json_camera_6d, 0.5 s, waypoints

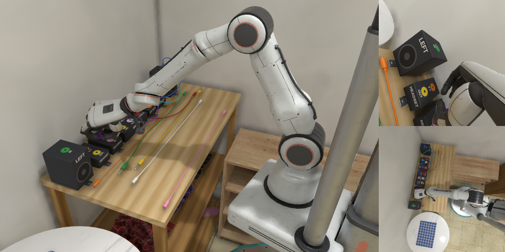R -339 46 1188, -28 56 78, -95 -9 -28, 7, tips 24 46 155, 25 87 157, 9 62 103, -14 57 94, -30 56 84. Base. Camera 1620, 1 -84 -55
{"arm": {"position": [-0.339, 0.046, 1.188], "rotation": [0.093, 0.821, -0.564, -0.955, -0.088, -0.284], "gripper": 0.007, "thumb": [0.024, 0.046, 0.155], "index": [0.025, 0.087, 0.157], "middle": [0.009, 0.062, 0.103], "ring": [-0.014, 0.057, 0.094], "little": [-0.030, 0.056, 0.084]}, "base": [0.000, 0.000, 0.000]}

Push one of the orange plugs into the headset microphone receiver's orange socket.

{"arm": {"position": [-0.325, 0.069, 1.155], "rotation": [-0.392, 0.610, -0.689, -0.919, -0.288, 0.268], "gripper": 0.007, "thumb": [0.024, 0.046, 0.155], "index": [0.025, 0.086, 0.157], "middle": [0.009, 0.062, 0.105], "ring": [-0.014, 0.058, 0.094], "little": [-0.030, 0.056, 0.085]}, "base": [0.000, 0.000, 0.000]}
